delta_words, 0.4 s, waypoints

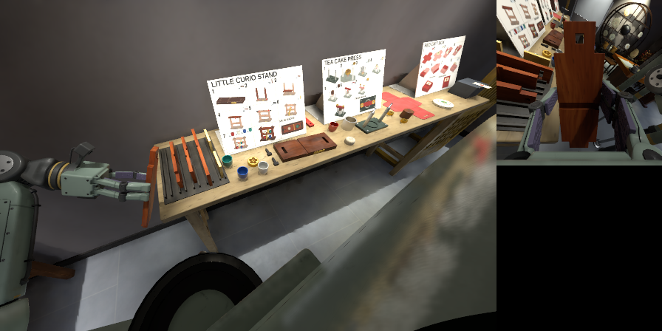R -267 361 246, 92 38 12, 29 -44 -85, 69. Base. Camera 1328, 0 76 65, 100 0 0

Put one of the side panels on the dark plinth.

R right 0 close 10 B481428500
